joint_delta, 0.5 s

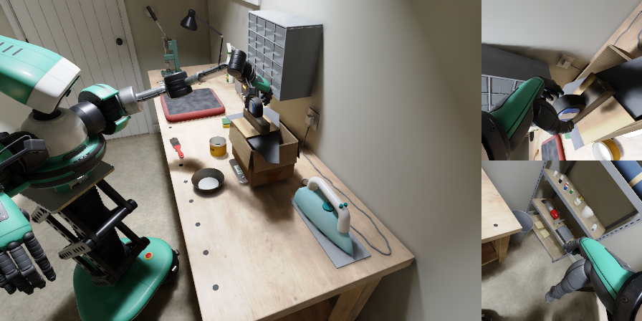R joints 92 66 -43 112 -111 111 -129, 468 -329 305, 0 0 -100, 94 -34 0, 96, tips 15 -12 123, 21 106 124, 4 106 125, -13 107 122, -28 104 102. L joints 113 41 -78 58 41 -111 38, 589 451 308, -30 28 -91, -67 -75 -1, 62, tips 15 -8 124, 21 -85 126, 4 -85 125, -13 -86 121, -28 -88 110. Torso joints 240. Camera 934 -420 749, -34 72 -61, 90 43 0

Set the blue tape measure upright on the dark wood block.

L555448505415480488442501t500500500i500500500m500500500r500500500l500500500
